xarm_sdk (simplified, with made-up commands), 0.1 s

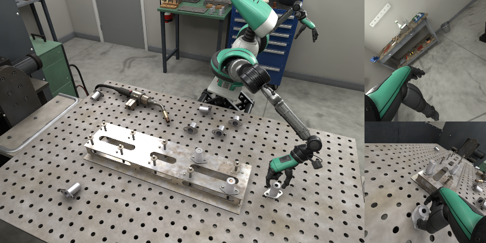R 361 -688 58, 7 -23 -97, -96 -29 0, 26, tips 15 19 124, 15 75 126, 6 43 75, -10 40 66, -22 39 59. L 367 469 226, 0 0 -100, -100 0 0, 96, tips 15 12 123, 21 -106 124, 4 -106 125, -13 -107 122, -28 -104 102. Base. Camera 254 -1409 916, -30 71 -64, 92 39 0
right.set_servo_cartesian([361.3, -687.6, 57.9, -179.9, -13.8, -73.1])
right.set_gripper_position(227)
right.move_thumb(15.0, 18.5, 124.2)
right.move_index(15.1, 75.1, 125.6)
right.move_middle(5.7, 43.1, 74.6)
right.move_ring(-9.6, 40.0, 65.8)
right.move_little(-21.6, 38.8, 59.5)
left.set_servo_cartesian([367.5, 468.7, 226.0, -179.9, -0.1, -90.0])
left.set_gripper_position(850)
left.move_thumb(15.0, 12.0, 123.1)
left.move_index(21.1, -105.7, 124.2)
left.move_middle(4.0, -106.2, 125.3)
left.move_ring(-12.6, -106.9, 121.5)
left.move_little(-28.1, -104.4, 102.2)
base.move(0.0, 0.0, 0.0)

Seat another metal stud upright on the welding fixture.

right.set_servo_cartesian([361.7, -688.0, 53.8, -179.7, -13.3, -73.2])
right.set_gripper_position(174)
right.move_thumb(15.0, 21.1, 124.2)
right.move_index(15.1, 69.1, 125.6)
right.move_middle(6.1, 43.4, 75.3)
right.move_ring(-9.6, 40.1, 65.9)
right.move_little(-21.0, 39.6, 58.6)
left.set_servo_cartesian([367.4, 469.0, 225.9, -179.9, -0.1, -90.0])
